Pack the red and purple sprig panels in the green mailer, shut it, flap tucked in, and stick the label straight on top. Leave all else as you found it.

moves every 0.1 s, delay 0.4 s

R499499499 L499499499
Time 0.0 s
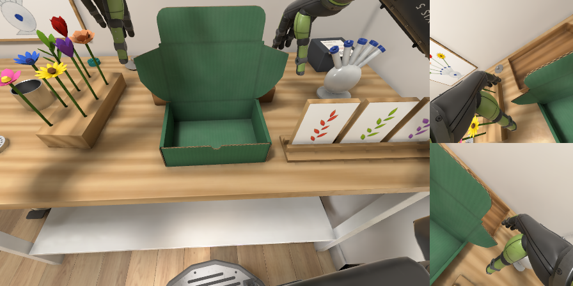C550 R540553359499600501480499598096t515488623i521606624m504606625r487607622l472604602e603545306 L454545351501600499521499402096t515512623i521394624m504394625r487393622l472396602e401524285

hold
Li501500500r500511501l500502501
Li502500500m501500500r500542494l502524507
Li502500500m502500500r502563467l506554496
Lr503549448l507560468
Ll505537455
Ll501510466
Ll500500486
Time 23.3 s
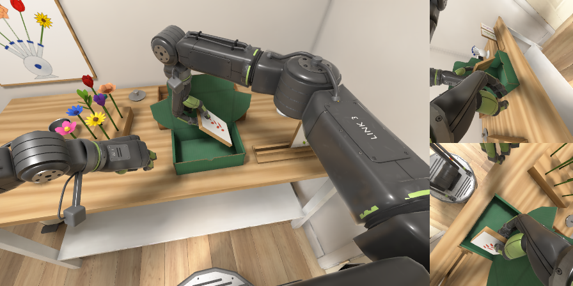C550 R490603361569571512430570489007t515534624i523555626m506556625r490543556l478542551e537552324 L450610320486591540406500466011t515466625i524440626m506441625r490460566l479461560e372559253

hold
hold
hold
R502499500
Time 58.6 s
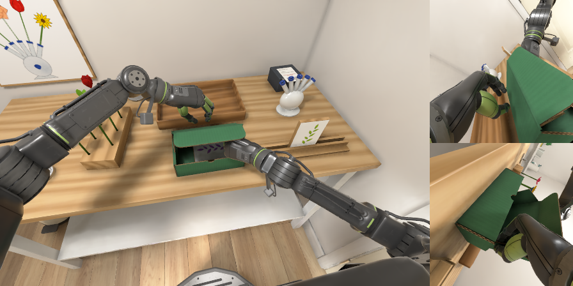C550 R515624361499526597400504498000t515530623i521543623m505542622r490543556l478542551e600609271 L490610362527594519406530486023t515473625i524435625m506434625r490459566l478461559e410575292

hold
Rt503516495i498493496m500496497 L499500499t501494500i500504500m500504500
R500500500t500503499i500499499m500499499 L497500498500501500500
R502500500t500498500i500502500m500502500 L496500498i500505500m500504500
R503499499t500497500i500503501m500504501 L496500498t500495500i500506500m500504500
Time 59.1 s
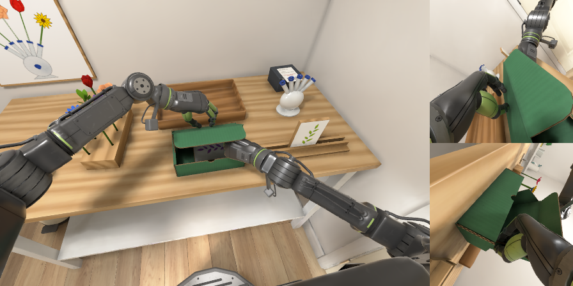C550 R515624361499526596400504498000t515530623i521543623m505542621r490543556l478542551e600609271 L490611361528594519406531486023t514472625i524435625m506435625r490459566l478461559e410576291

R503498494t500494500i501510502m500513502r500499501l500499501 L496500498t500495500i500506500m500504501
R505498484t500492501i501519503m500522503r500500503 L496500499t500495500i500507500m500504501
R507496472t500497501i502519502m501517503r500498505l501498505 Lt500495500i500508499m500505500
R509492463t500504501i501511501r500499503l501499504 L498499499t500495500i499508499m500506499
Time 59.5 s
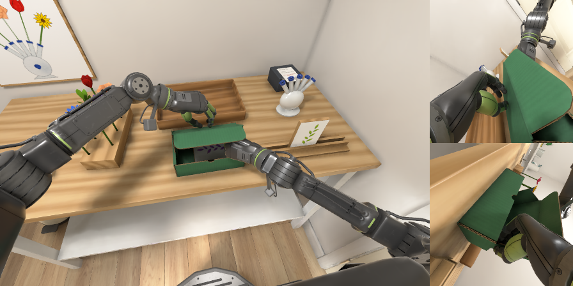C550 R516624361499527596400504498003t515527623i522545623m505544622r490543556l478542551e601608271 L489611361528594519406531487012t515466625i524438626m506439625r490459566l478461559e410577291

R508490464498502501500t500507500i501504500m501503501r500497504 Li499505499m500504499
R506491474493505505500t500505500r500498504l501499503 Lt501490497i498507498m500505498r500500499l501500499
R503493484490508508500 Lt502479490i497511495m499510495r500500497l501500497
R498495487488510509500r500500502l501499502 L500499500t503473486i497514493m499513493
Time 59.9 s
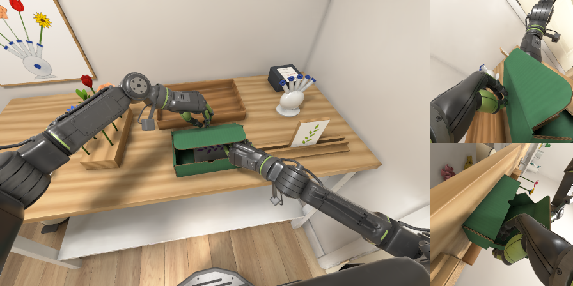C550 R519623350499527596400504498027t515523624i523565626m506564625r490541561l478540555e605607262 L488611361528594519406531487000t515460625i524446626m506446625r490459566l478461559e410577291

R494496487487510510500r500501502l500500502 Lt502483492i498510496m499508496r500500497l501500497
R490495485488509510500 Lt501493498i498505499m499503499r500500497l501500498
R487496484488509509500 Lt499500499i499500500m498499500r500500497l500500498
R484497483488509509500 L499499498t500500499r500500497l500500498
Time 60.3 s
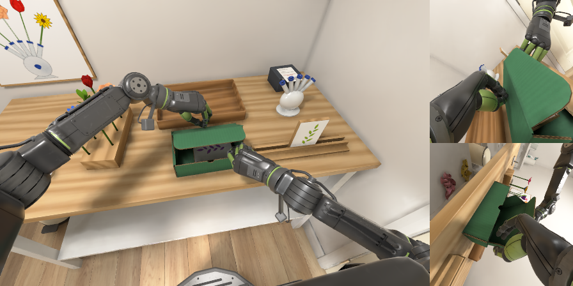C550 R521621342505540592401494508023t515528624i524565626m506565625r490539565l479538558e605609256 L488611362528594519406531487000t515454623i524449625m507449624r490459564l479461557e410577291

R482496484488509509500 Li500502499m499500500r499499498l500499499
R480496484488510509500e458524493
R478496484487510509500e454523493 Lr500499500
R477495484488509510500 Ll500500501
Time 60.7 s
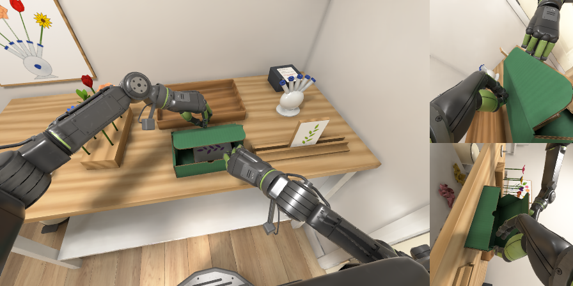C550 R515620334511559580405482526023t515528624i524565626m506566625r490540566l479539559e595617252 L488611362528594519406531487000t515457623i524448625m506448624r491460560l479460554e410577291

R478494485488509510500 L500500498r500500501
R479494487488509509500 Lt500497500m501501500
R480492489488509509500e464508509
R483491491487509509500e472504517
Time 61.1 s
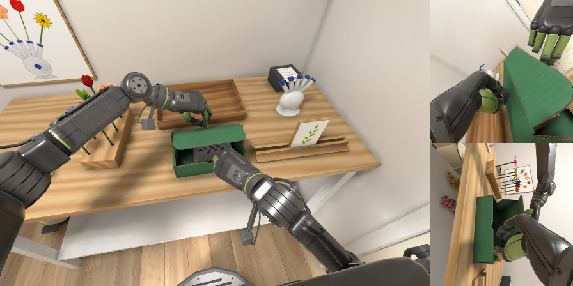C550 R507620328511573567412475541023t515528624i524565626m506566625r490540566l479539559e577627249 L488611362528594519406531487000t515457623i524449625m505449625r490459560l479460554e410577291

R487490493487509510500e476502520
R490489495488509510500e479500521
R494487498488509509500e481498524
R499484502488509509500e483495527
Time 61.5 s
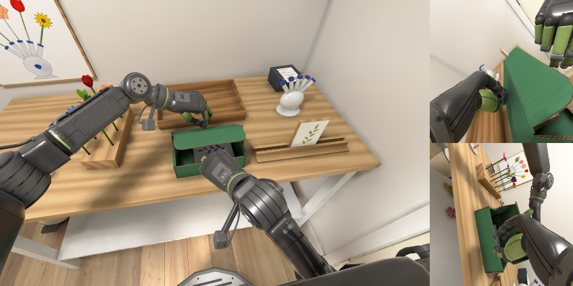C550 R499618323508586551423473558023t515528624i524565626m506566625r490540566l479539559e561630252 L489611362528594519406531487000t515457624i524449625m506449625r490459560l479460555e410577291

R503482505487509509500e487494530
R509481508487509509500e490492531 Lt500497499i499503499
R512481509489508508500e495491530
R511484508492507507500e502491527
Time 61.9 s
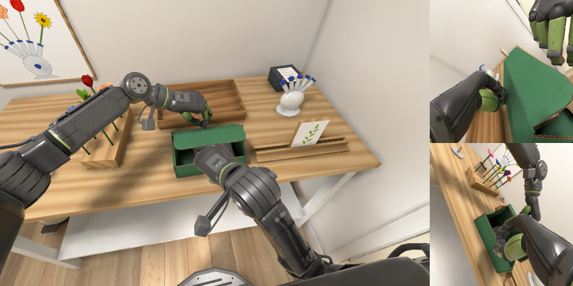C550 R496613321501594534436475573023t515528624i524565626m506566625r490540566l479539559e553629262 L489611361528594519406531487000t515457624i524449625m506449625r490459560l479460555e410577291

R508489505495505504500e506493520
R505495502497502502500e504496510
Rm500501500 L500499499
hold
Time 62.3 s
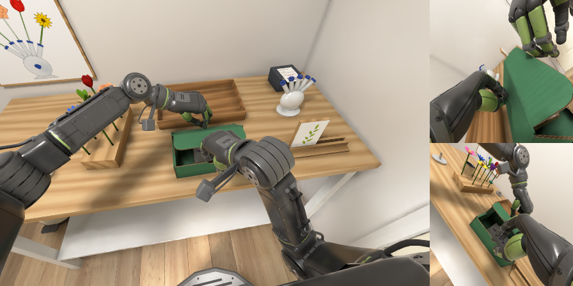C550 R500605325491598517450481584023t515528624i524565626m506565625r490540566l479539559e551626274 L489611361528594519406531487000t515457624i524449625m506449625r490459560l479460555e410577291

Rm500502500
hold
Rt500504500i500495500m500498501
R497501502500499499500t500505500i500493500m500496501
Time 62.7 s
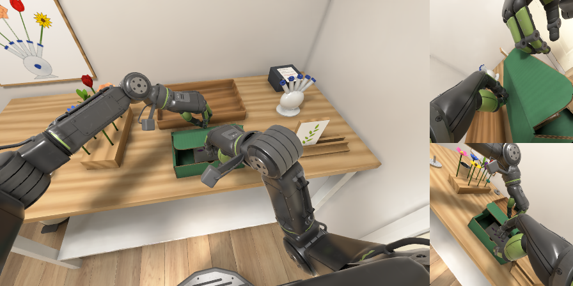C550 R501604325490598516450482585023t515528624i524565626m506565625r490540566l479539559e552625277 L488611361528594519406531487000t515457624i524449625m506449625r490459560l479460555e410577291

R493504505t500505500i500493499m500495500e504497505
R493509506503500502500t500505500i500493499m500495500e519500497
R495515505509500506500t500505500i500494500m500496501e529506479 Li499502500
R497517503511500507500t500505500m500498501
R497515502511500507500t500505500i500495500m500498502e519510460 L501501498
R498514504511500507500t500505500m500498501e515507460 Li500501499
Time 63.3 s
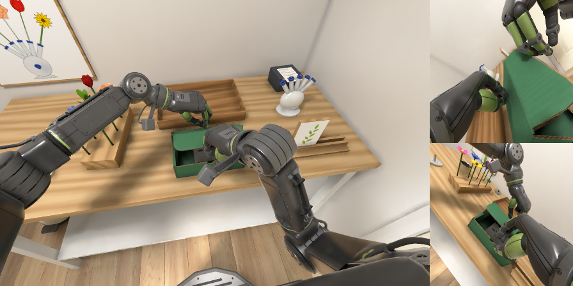C550 R499606327490598517450480584008t515533625i524557625m506555624r490540566l479539559e555625277 L488611362528594519406531487000t515457624i524449625m506449625r490459560l479460555e410577291

R498515506511500507500t500505500 L501500498
R499515507511500507500t500507498i499496499m500498499r500500499
R499514507510500507500t501513495i498494497m500496498r500500497l501501498
R498513508510500506500t500504498i499498499m500501500l501500497 L500500498
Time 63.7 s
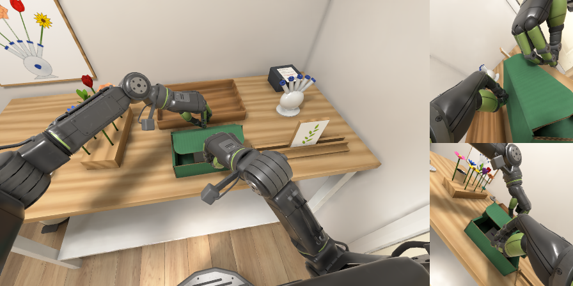C550 R497613330480592533453461579000t515539625i524551626m506550625r490540566l479539559e565628262 L488611362528594519406531487000t515458624i523450626m506449625r490459560l479460555e410577291

R498512509510500506500r500500497l500500497
R497511509509500506500t500504499m500501500r500501498l500501498 L500500498
R497510510509500506500t500505499r500501498
R497507512508500505500
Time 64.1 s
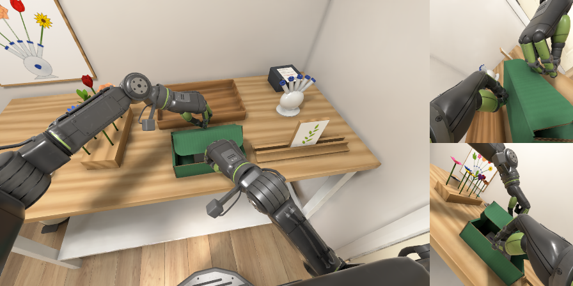C550 R496620334471582548457443571000t515541624i524550625m506548624r490540563l479539557e571628250 L488611361528594519406531487000t515457624i524449625m506449625r490459560l479460555e410577291

R497503512507500505500 L501500498
R497500513506500504500
R497498513504500502500 L501501497i500501500
L501503495
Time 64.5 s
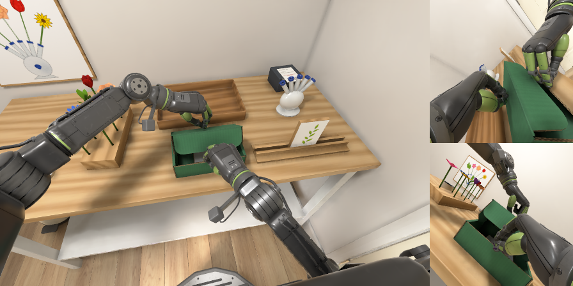C550 R495624338465574557462433564000t515541625i524550625m506548624r490541561l479540555e572628244 L488611361528594519406531487000t515457624i524449625m506449625r490459560l479460555e410577291

R498496501t500504498 L502505493
R499496496 L503508490t500497499
R500496495 L503509489
R500497495 L503510490
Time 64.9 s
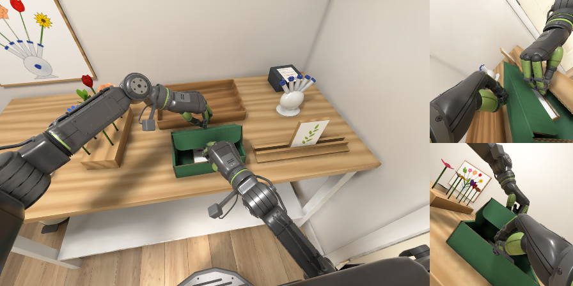C550 R494624343463570561464428560000t515541625i524550625m506548624r490541561l479540555e570629245 L489611361528594519406531487000t515457624i524450625m506449625r490459560l479460555e410577290

R500497495 L503511490
R501497494 L504512490
R501497493m500502501 L504512490t500497498m500501499
R501496493 L504513491i501499500
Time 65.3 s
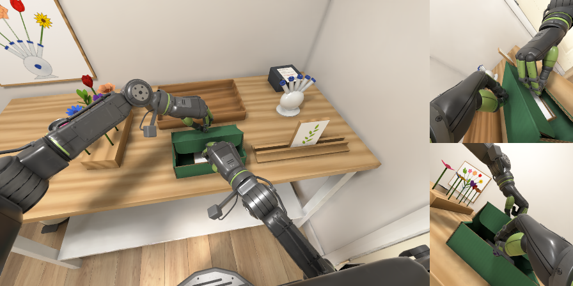C550 R494624341463570561464428560000t515541624i524550625m506547624r490541561l479540555e570629244 L490614358528594519406531487000t515458624i523451625m506449625r490459560l479460555e408579289

R501496495 L504513492
R501496496t501504498 L503512492t500497499m500501500
R501496496 L503512492i501498501
R502496492m500505502 L503515492
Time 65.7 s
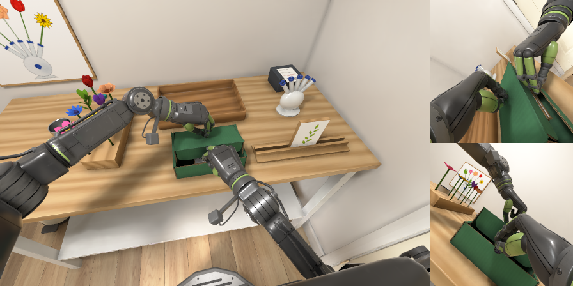C550 R494624338463570561464428560000t516540624i524550625m506546623r490541561l479540555e571628240 L491618356528594520406531487000t514459623i523452625m506449624r490459560l479460555e408581288

R503496487 L503516493e500505498
R504498480m500502501 L503512495t501494498i500501500m500502499
R505498474 L501508497t502483493i498507497m499507496
R504498476 L501505497t504473487i496513494m498512493r500499499l500500499
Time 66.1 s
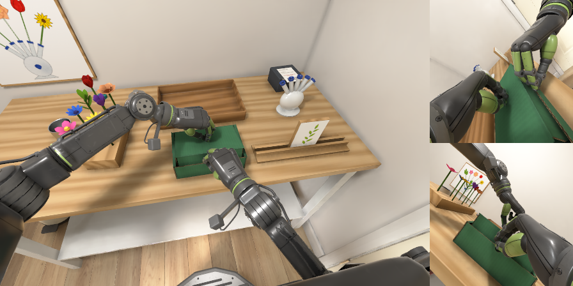C550 R495624335463569562464428559000t516540623i524550625m506549624r490541561l479540555e571628237 L491623354528594519406531487000t514458623i524450625m506449625r490459560l479460555e408583287

R503498481 L501503498t504472486i496513493m498513492r500499498l500499498
R502499489m500499499 Lr500499497
Li494510495m496512493l500499498
R500499499 Lr500499498
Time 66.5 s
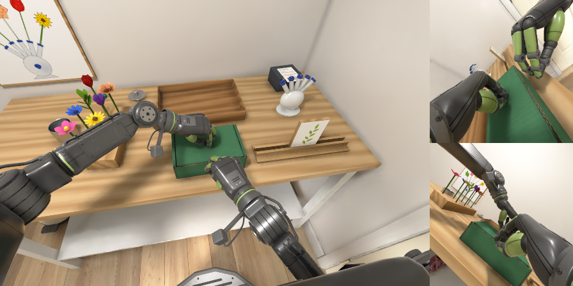C550 R497623325463570562464428559000t516541623i524550625m506550625r490541561l479540555e573626228 L492625353528594519406531487000t516454622i525452625m508450624r490458560l478460554e408584287

Rm500499500 Lt502475487i493511495l500500499
R500499499500501500500 L500500499r500499499
R501490502502502502500t500499500i500503500m501504501 L499492500501501501500i494513494
R503479507504503503500t500488501i502514501m501515501r500500502l500500502 L496480502503502501500t503476488i498516493
R512471516506504504500t500479501i501524502m500520501r500498503l500499504 L490466506504502501500i500517492
